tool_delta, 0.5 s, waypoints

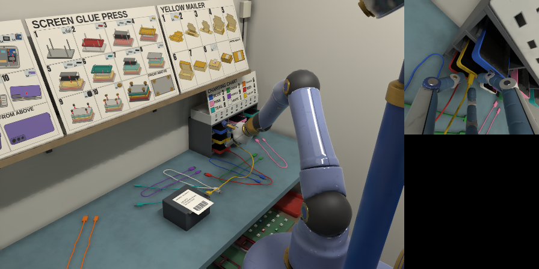R 122 670 1283, -40 64 66, 66 -30 69, 28, tips 0 -23 146, 17 11 146, -20 12 147. Base. Camera 759, 0 45 89, 100 0 0

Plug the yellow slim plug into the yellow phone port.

R488500487500500500505t500500500i507502502m500500500 B500500500
